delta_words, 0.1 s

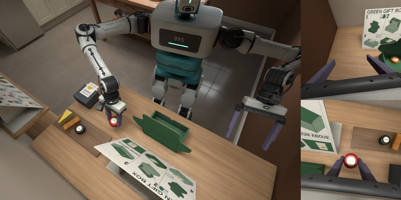R -217 739 340, -13 97 -20, -84 0 55, 56. L 361 604 189, -24 76 -60, -93 0 37, 128. Base. Camera 850, -3 84 54, 100 3 0

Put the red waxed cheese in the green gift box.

R right 46 up 2 away 35 tipaway 1 close 4 L right 0 B500500500
